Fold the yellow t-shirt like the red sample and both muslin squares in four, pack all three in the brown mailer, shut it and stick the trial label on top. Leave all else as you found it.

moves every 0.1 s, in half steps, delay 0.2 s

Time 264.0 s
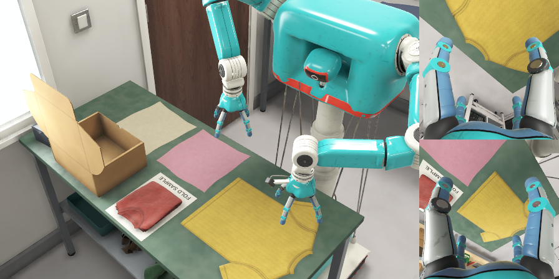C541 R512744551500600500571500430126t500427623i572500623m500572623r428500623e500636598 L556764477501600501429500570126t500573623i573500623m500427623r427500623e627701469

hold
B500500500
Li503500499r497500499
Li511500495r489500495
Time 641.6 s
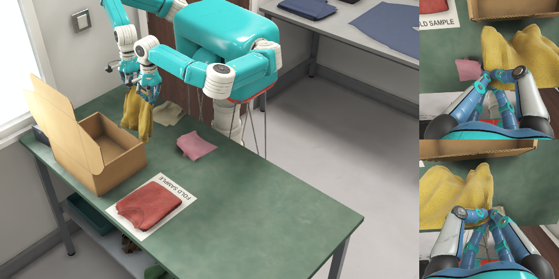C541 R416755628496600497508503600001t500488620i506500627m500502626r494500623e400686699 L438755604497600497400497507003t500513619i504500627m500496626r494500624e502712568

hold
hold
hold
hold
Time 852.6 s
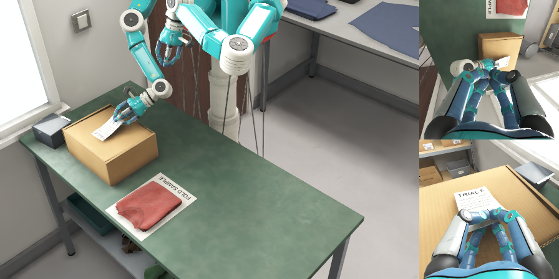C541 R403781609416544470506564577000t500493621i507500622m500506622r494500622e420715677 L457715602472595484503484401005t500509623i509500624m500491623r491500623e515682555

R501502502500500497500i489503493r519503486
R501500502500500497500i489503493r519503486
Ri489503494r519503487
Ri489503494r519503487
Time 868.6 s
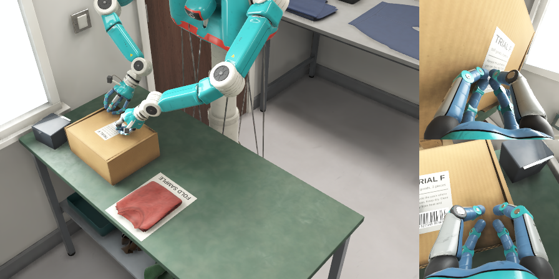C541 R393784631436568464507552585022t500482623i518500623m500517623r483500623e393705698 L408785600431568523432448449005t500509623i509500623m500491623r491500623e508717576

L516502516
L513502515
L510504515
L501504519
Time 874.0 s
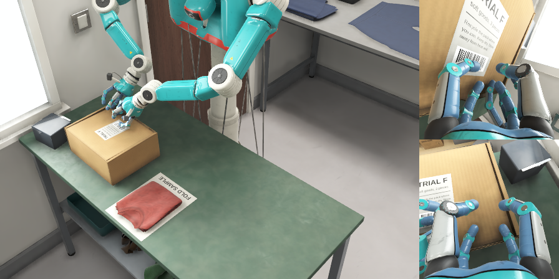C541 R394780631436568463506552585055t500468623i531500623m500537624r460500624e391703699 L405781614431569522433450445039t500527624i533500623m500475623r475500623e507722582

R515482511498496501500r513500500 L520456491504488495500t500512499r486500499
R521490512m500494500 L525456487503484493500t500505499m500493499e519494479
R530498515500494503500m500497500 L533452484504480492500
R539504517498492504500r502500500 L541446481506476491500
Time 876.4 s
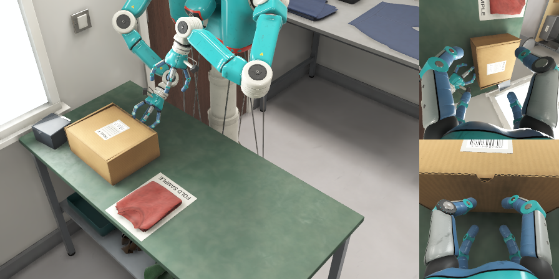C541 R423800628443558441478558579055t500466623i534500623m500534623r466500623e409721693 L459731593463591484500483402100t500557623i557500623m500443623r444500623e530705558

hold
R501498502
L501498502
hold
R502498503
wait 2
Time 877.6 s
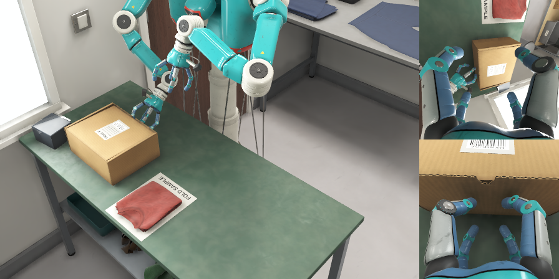C541 R422800627444557441477558578055t500466623i534500623m500534623r466500623e409721693 L460730593464592483502483402100t500557623i557500623m500443623r444500623e531704557

R492498489
R490498485i501500501
R488496484
R487496485500498500500i502500501
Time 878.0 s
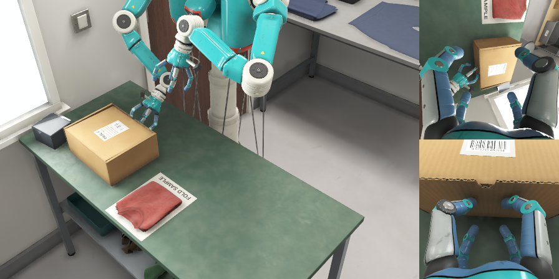C541 R420800625444557441477558578055t500466623i533500623m500534623r466500623e409721692 L460730593464592483502483402100t500557623i557500623m500443623r444500623e531704557

R486498483
R486498483
R487496482
R487496482
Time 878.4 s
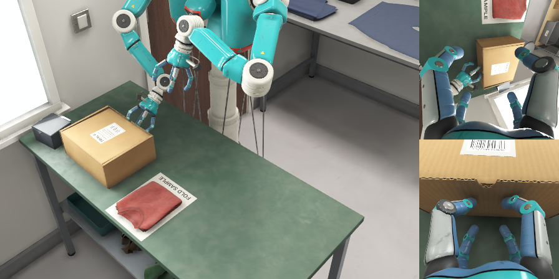C541 R417800621444557440476558578055t500466623i534500623m500534623r466500623e409720691 L460730593464592483502483402100t500557623i557500623m500443623r444500623e531704557

R487498482
R488498484
R488498486
R488498486i501500500
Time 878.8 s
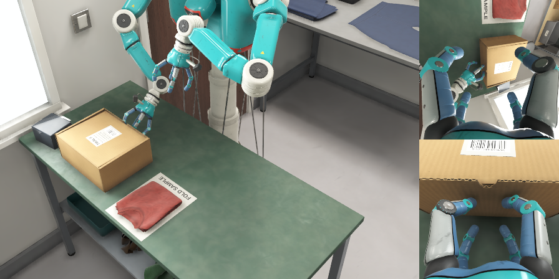C541 R414800617444557440476558578055t500466623i534500623m500534623r466500623e410719689 L460730593464592483502483402100t500557623i557500623m500443623r444500623e531704557

R491498487
R492498489
R493498490
R494496492
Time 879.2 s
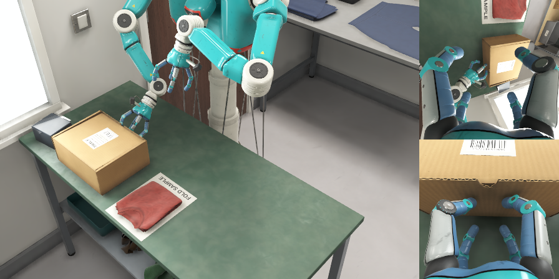C541 R411800614444557440476558578055t500466623i534500623m500534623r466500623e411719688 L460730593464592483502483402100t500557623i557500623m500443623r444500623e531704557

hold
hold
hold
R507494507502500499500t500491500i510500500m500508500r492500500
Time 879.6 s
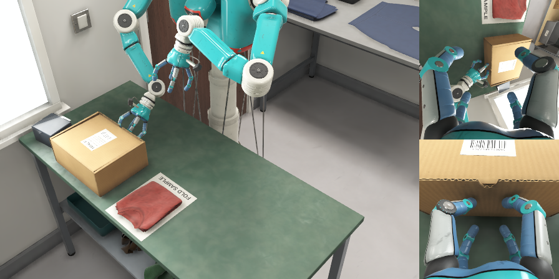C541 R410800612444557440476558578055t500466623i534500623m500534623r466500623e411718687 L460730593464592483502483402100t500557623i557500623m500443623r444500623e531704557

R513490515t500483500i521500499m500517500r483500500
R519486521503500498500t500484500i517500500
R523484523503500498500i510500500
R526482526503500498500
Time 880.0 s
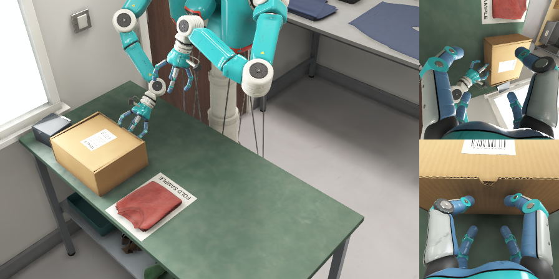C541 R412799614444558441477558578068t500458623i542500623m500540623r460500623e410718688 L460730593464592483502483402100t500557623i557500623m500443623r444500623e531704557

R527480528505502497500
R527476528505502497500
R527472528507500495500
R528470526507500493500e483480500
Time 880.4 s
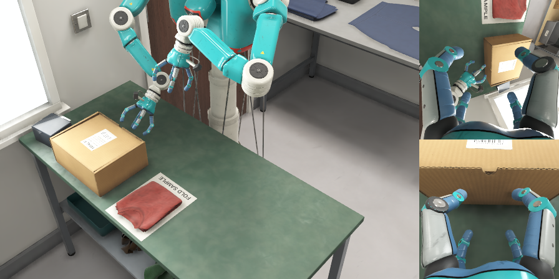C541 R417796619446561443478556580089t500449623i552500623m500551623r449500623e407716689 L460730593464592483502483402100t500557623i557500623m500443623r444500623e531704557

R526468526507500493500e483478497
R524468524507500493500
R523466523507500493500
R521466519508500494500
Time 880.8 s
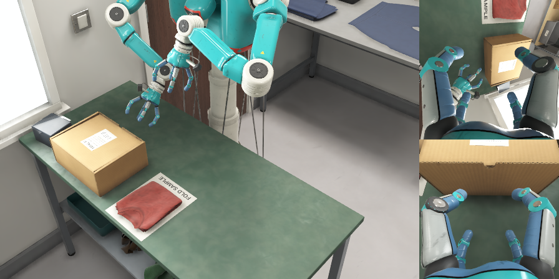C541 R423790625449567446481553583089t500449623i552500623m500551623r449500623e403712689 L460730593464592483502483402100t500557623i557500623m500443623r444500623e531704557

R519466516508500494500
R515470514505502494500
R512474514504502495500
R510476510505500497500
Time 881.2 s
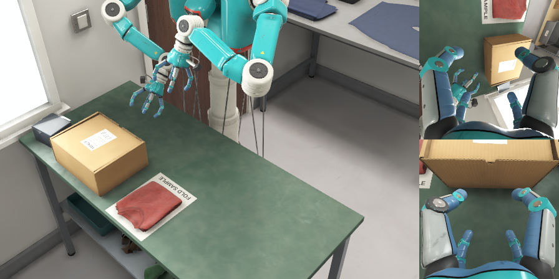C541 R427783629452572450483549586089t500449623i552500623m500551623r449500623e400708689 L460730593464592483502483402100t500557623i557500623m500443623r444500623e531704557

R507480507505500497500
R505488504
hold
hold
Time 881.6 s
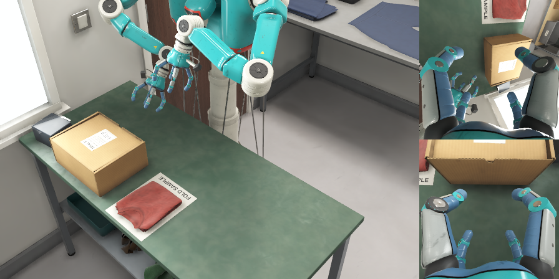C541 R429779632455575453485546587089t500449623i552500623m500551623r449500623e398705690 L460730593464592483502483402100t500557623i557500623m500443623r444500623e531704557

hold
hold
hold
hold
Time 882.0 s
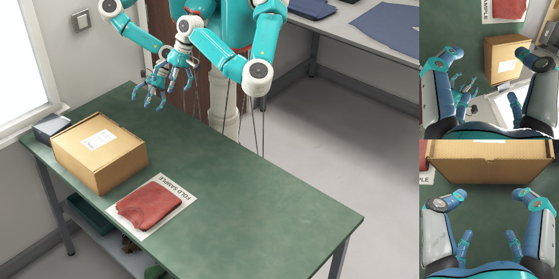C541 R429779632455576453486546588089t500449623i552500623m500551623r449500623e398705690 L460730593464592483502483402100t500557623i557500623m500443623r444500623e531704557

hold
hold
hold
hold
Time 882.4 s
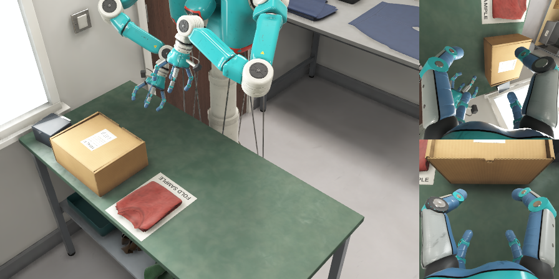C541 R429779632455576453486546588089t500449623i552500623m500551623r449500623e398705690 L460730593464592483502483402100t500557623i557500623m500443623r444500623e531704557

done
